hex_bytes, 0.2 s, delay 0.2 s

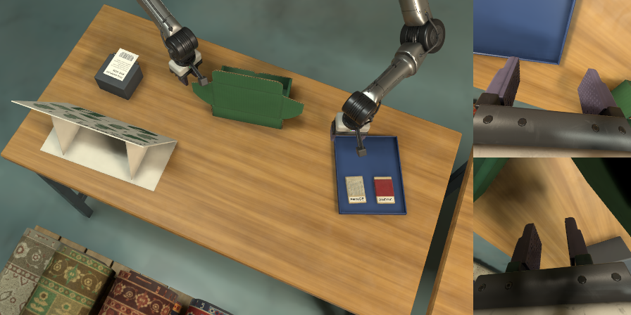R -175 1317 852, 0 100 0, -68 0 -73, 33. L 329 1345 648, 0 100 1, -100 0 4, 76. Base. Camera 1449, -1 92 39, 100 1 0

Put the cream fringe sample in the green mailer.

800800800800800800A4DA1B77588C8078067A0305800800800
